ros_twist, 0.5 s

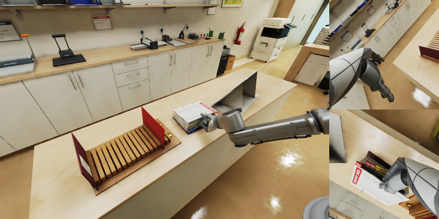R 659 -371 76, 98 17 -14, -12 -9 -99, 0, tips 17 44 134, 18 57 136, 7 49 68, -11 47 60. L 430 499 378, 0 0 -100, -100 -1 0, 104, tips 9 10 133, 25 -112 135, 6 -113 135, -11 -113 131. Base. Head -14 38. Camera 138 -20 587, 76 -19 -62, -24 -97 0

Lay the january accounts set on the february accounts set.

right_twist: {linear: {x: 0.001, y: 0.000, z: -0.007}, angular: {x: 0.00, y: 0.02, z: 0.00}}
right_gripper: {position: 0.000}
right_thumb: {thumb_x: 0.000, thumb_y: 0.000, thumb_z: 0.000}
right_index: {index_x: 0.000, index_y: 0.000, index_z: 0.000}
right_middle: {middle_x: 0.000, middle_y: 0.000, middle_z: 0.000}
right_ring: {ring_x: 0.000, ring_y: 0.000, ring_z: 0.000}
left_twist: {linear: {x: 0.000, y: 0.000, z: 0.000}, angular: {x: 0.00, y: 0.00, z: 0.00}}
left_gripper: {position: 0.104}
left_thumb: {thumb_x: 0.000, thumb_y: 0.000, thumb_z: 0.000}
left_index: {index_x: 0.000, index_y: 0.000, index_z: 0.000}
left_middle: {middle_x: 0.000, middle_y: 0.000, middle_z: 0.000}
left_ring: {ring_x: 0.000, ring_y: 0.000, ring_z: 0.000}
cmd_vel: {linear: {x: 0.000, y: 0.000}, angular: {z: 0.000}}
head: {pan: 0.00, tilt: 0.00}
